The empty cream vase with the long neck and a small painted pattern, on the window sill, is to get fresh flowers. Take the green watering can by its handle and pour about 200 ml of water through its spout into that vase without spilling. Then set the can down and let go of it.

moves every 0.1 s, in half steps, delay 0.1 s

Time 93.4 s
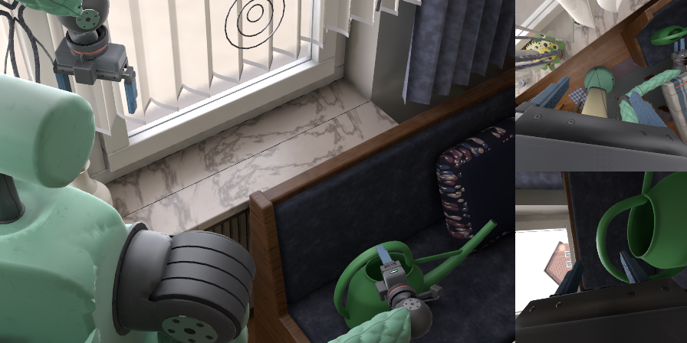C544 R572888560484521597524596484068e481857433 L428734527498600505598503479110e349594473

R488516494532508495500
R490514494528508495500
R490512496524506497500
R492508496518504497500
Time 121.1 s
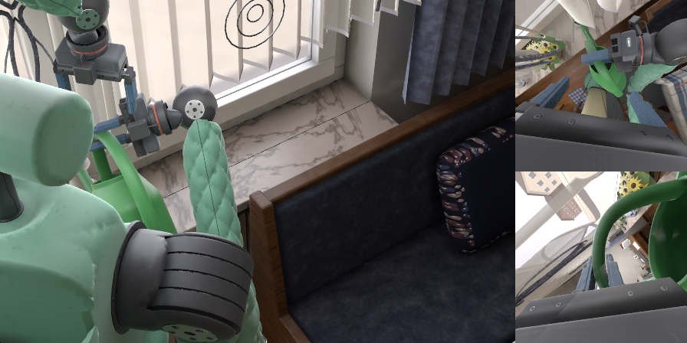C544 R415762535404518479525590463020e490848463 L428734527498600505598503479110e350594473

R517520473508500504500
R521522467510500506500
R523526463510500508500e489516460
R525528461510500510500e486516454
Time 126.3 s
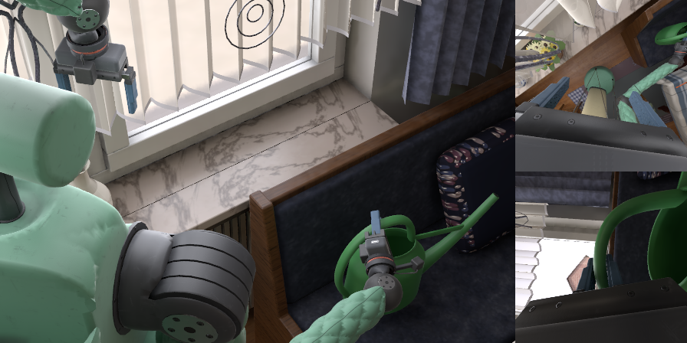C544 R569865576503492600529596507019e477857433 L428734527498600505598503479110e349594473

hold
R502496498502500496500
hold
R502498498504500496500
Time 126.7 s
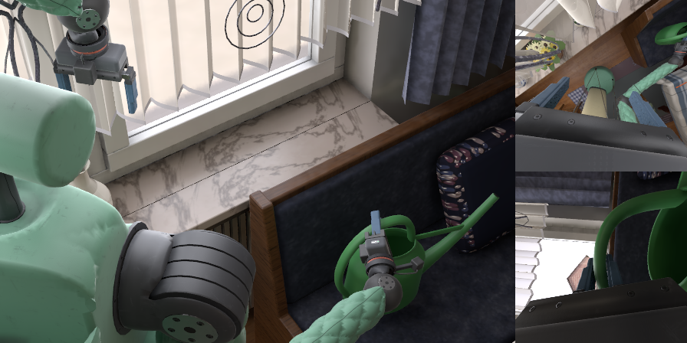C544 R569865576503491600529595507019e477857433 L428734527498600505598503479110e349594473

hold
hold
hold
R500508498
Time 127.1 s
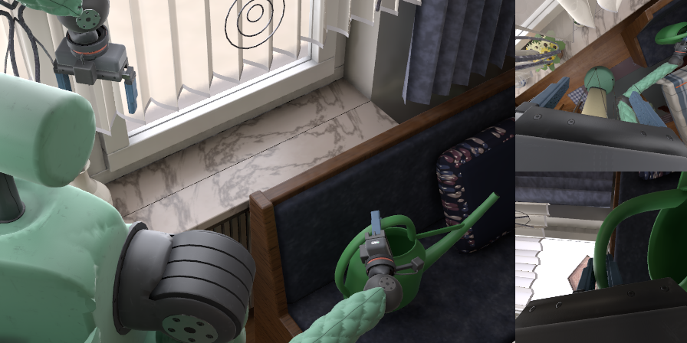C544 R569865576503491600529595508019e477857433 L428734527498600505598503479110e349594473

R500522500502502496500
R502536500
R502546500500504496500
R502550500500504496500
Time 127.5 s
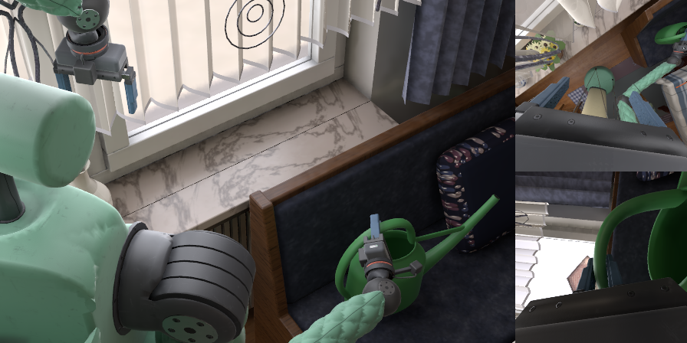C544 R569870576504490599530595508019e476857434 L428734527498600505598503479110e349594473

R500550500500504496500
R500546498500504496500
R500544498498504496500
R500536498
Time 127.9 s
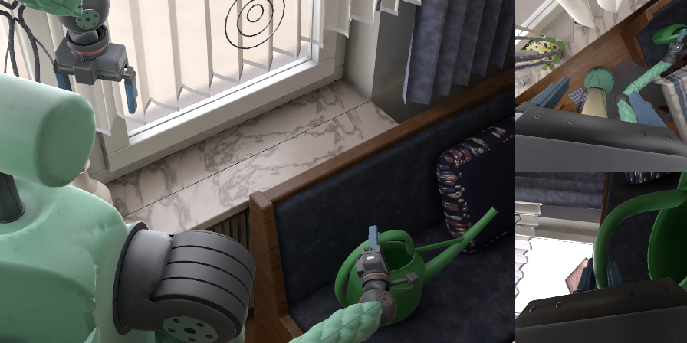C544 R569881577507490599532594507019e476856438 L428734527498600505598503479110e349594473

R500530498500502496500
R500526500
R500520500
R500516498
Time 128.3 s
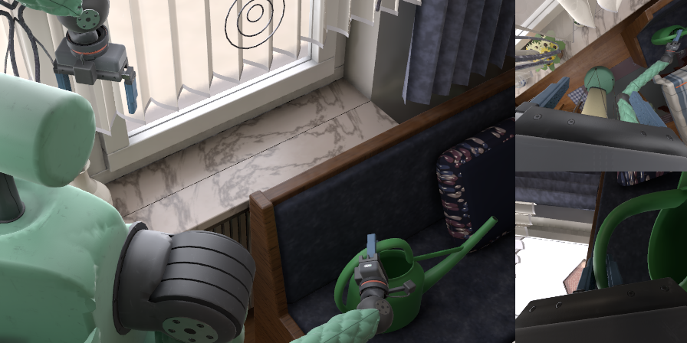C544 R569889577508491599533594506019e476855440 L428734527498600505598503479110e349594473

R502510498
hold
hold
hold
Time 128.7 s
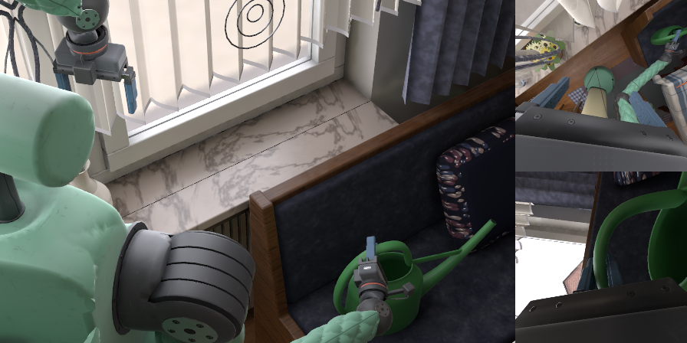C544 R569890577508491599533594505019e476855440 L428734527498600505598503479110e349594473

R502500498
hold
hold
hold
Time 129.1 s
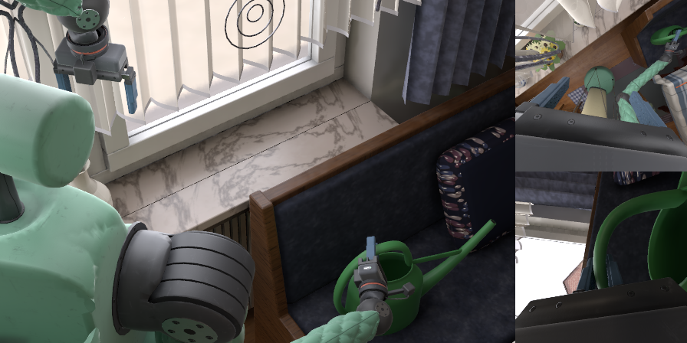C544 R569890577508492599533594505019e476855440 L428734527498600505598503479110e350594473

R502502498500500500540
R502502498500500500540
R500502498502500498540
R500502498502500498539
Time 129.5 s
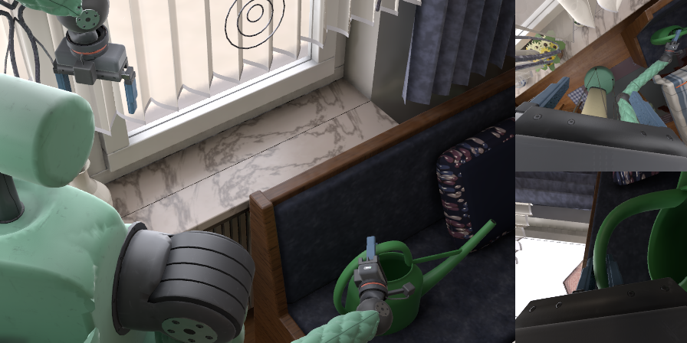C544 R569890577509492599532594505030e476855440 L428734527498600505598503479110e350594473

R500502498500500500500
hold
hold
R502504488
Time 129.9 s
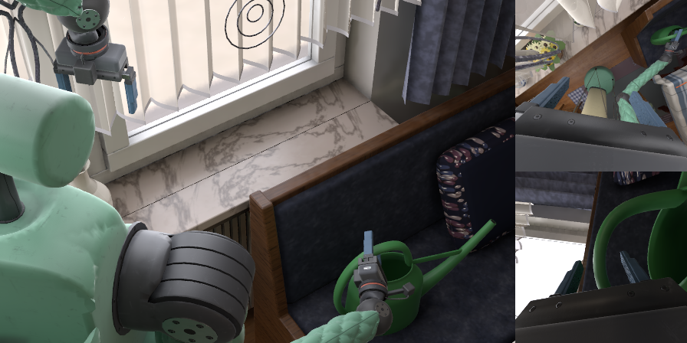C544 R569890577509492599533594505069e476855440 L428734527498600505598503479110e350594473

R501506476
R499508460
R496506452
R496504438
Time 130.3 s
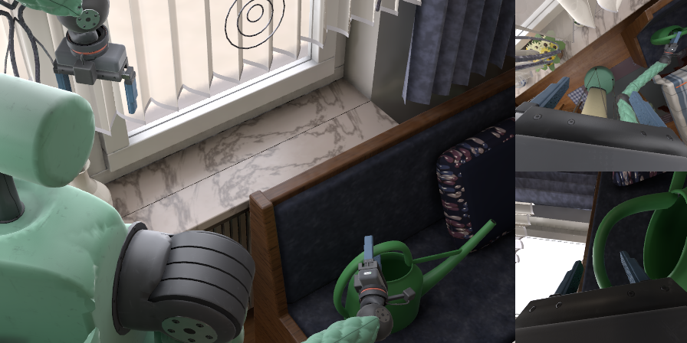C544 R568891571509492599533594505069e474856435 L428734527498600505598503479110e350594473

R495502426
R495494426
R496484434
R496476446
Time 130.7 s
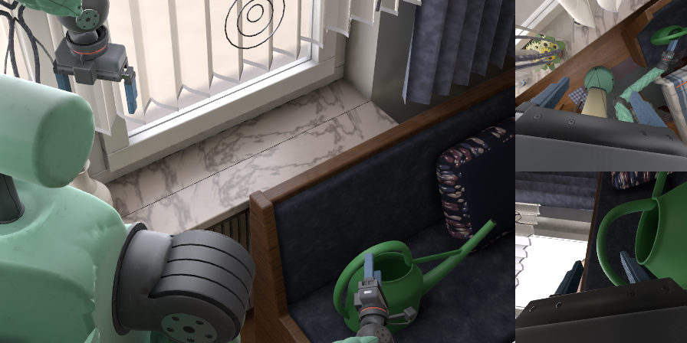C544 R567891558509492599533594505069e470857426 L428734527498600505598503479110e349594473

R497472460
R499472472
R499480478
R502488488
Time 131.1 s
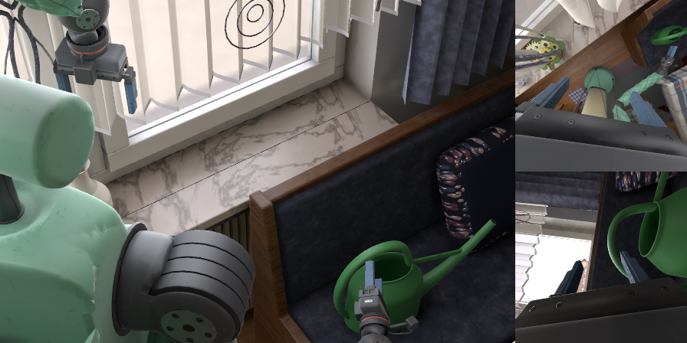C544 R566884549509492599533594505069e466858417 L428734527498600505598503479110e350594473

R502496494
hold
hold
hold
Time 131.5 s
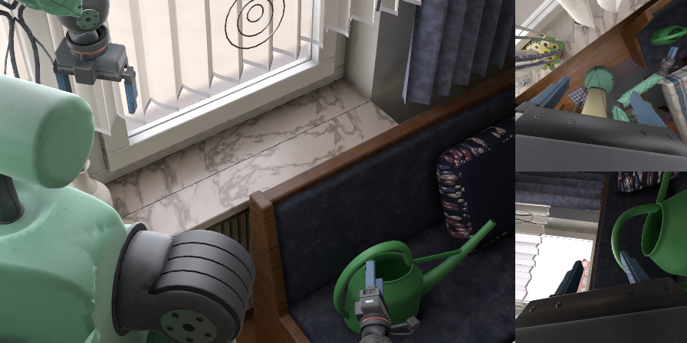C544 R566883548509492599533594505069e466858417 L428734527498600505598503479110e350594473

hold
hold
R500504500
hold
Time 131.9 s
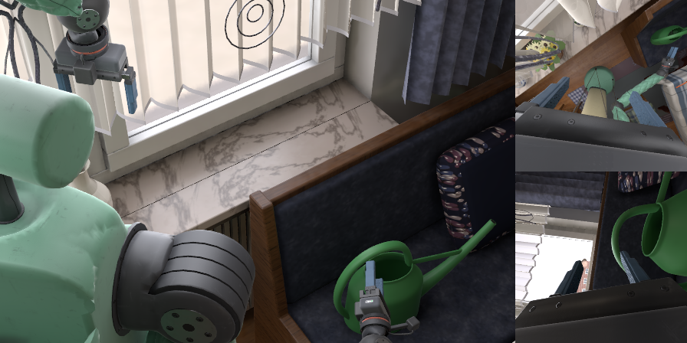C544 R566883548509492599533594505069e466858417 L428734527498600505598503479110e350594473

hold
hold
hold
hold
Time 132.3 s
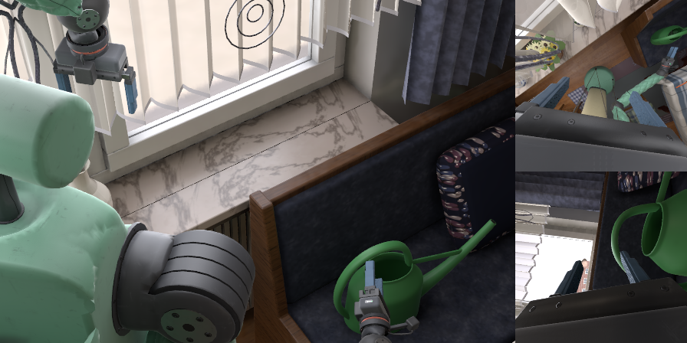C544 R566883548509492599533594505069e466858417 L428734527498600505598503479110e350594473

hold
hold
hold
hold
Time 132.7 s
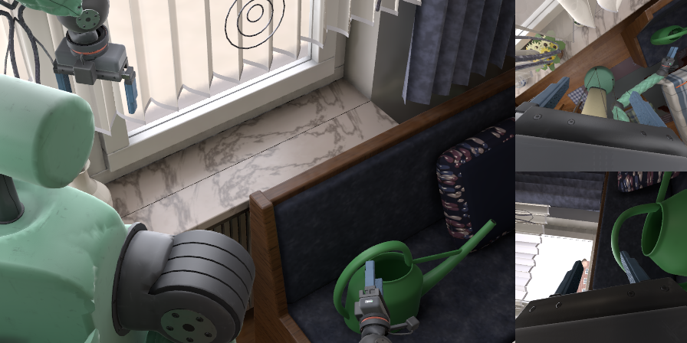C544 R566883548509492599533594505069e466858417 L428734527498600505598503479110e350594473

hold
hold
hold
hold
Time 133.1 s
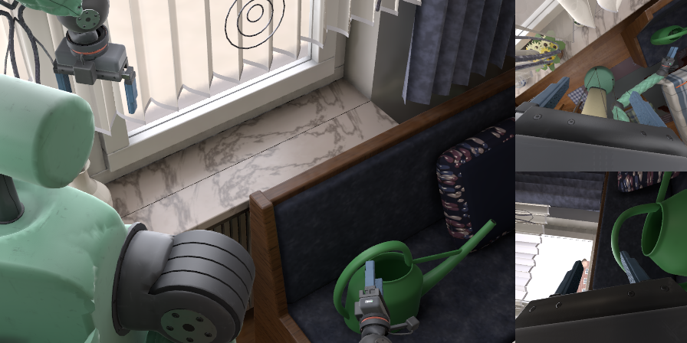C544 R566883548509492599533594505069e466858417 L428734527498600505598503479110e350594473

hold
hold
hold
hold
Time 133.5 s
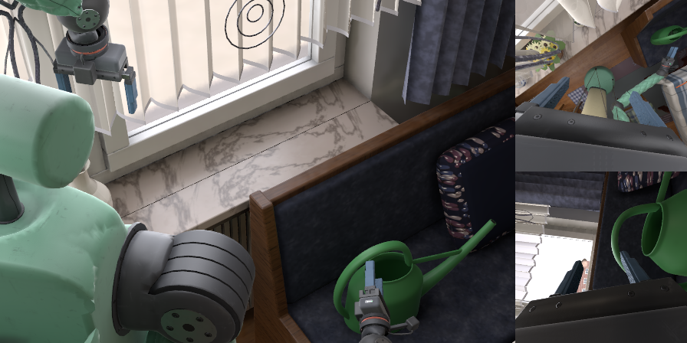C544 R566883548509492599533594505069e466858417 L428734527498600505598503479110e350594473

done
